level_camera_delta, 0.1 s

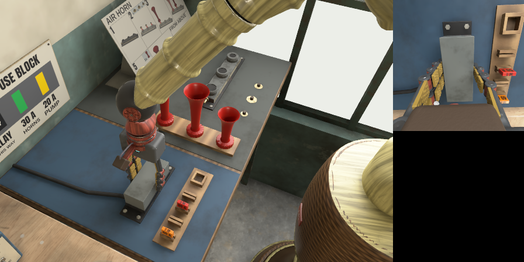R -105 713 469, -1 100 0, 91 0 -42, 55. Base. Camera 762, 2 74 67, 100 -3 0

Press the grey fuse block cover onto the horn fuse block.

R501496501500500500517 B500500500
